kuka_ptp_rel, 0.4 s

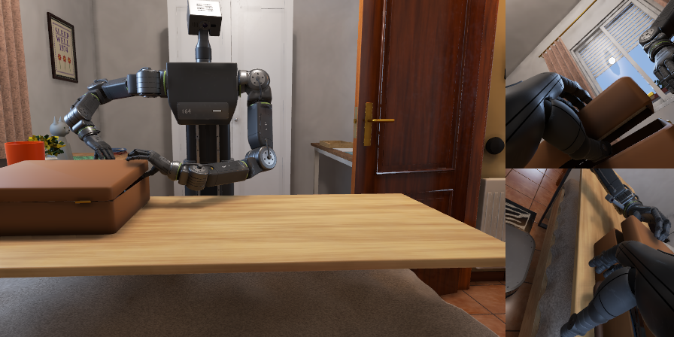R joints 91 130 -121 133 107 -55 -77, 193 -362 903, 0 0 -100, 42 91 0, 80, tips 13 -7 104, 18 86 105, 3 86 106, -11 86 102, -23 84 88. L joints 17 6 -52 84 -47 41 73, 359 -201 924, -2 -94 -34, -7 34 -94, 50, tips 12 -8 104, 18 -71 106, 3 -71 105, -10 -71 102, -23 -73 92. Torso joints 745. Base. Camera 1470 128 1090, -99 4 -15, 5 100 0

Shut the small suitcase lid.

R: GRIP(79.7)
L: PTP_REL {A1 0.24, A2 1.33, A3 -0.01, A4 0.83, A5 0.06, A6 0.54, A7 0.34}
L: GRIP(47.1)
